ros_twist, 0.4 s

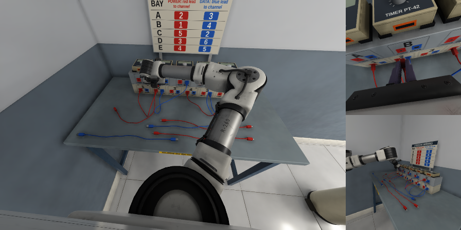R 843 152 124, 64 1 -77, 1 -100 0, 12. Base. Head 5 50. Camera 247 7 545, 64 6 -77, 9 -100 0

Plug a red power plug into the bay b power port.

twist: {linear: {x: 0.018, y: 0.001, z: 0.003}, angular: {x: -0.01, y: 0.13, z: 0.00}}
gripper: {position: 0.000}
cmd_vel: {linear: {x: 0.000, y: 0.000}, angular: {z: 0.000}}
head: {pan: 0.00, tilt: 0.00}
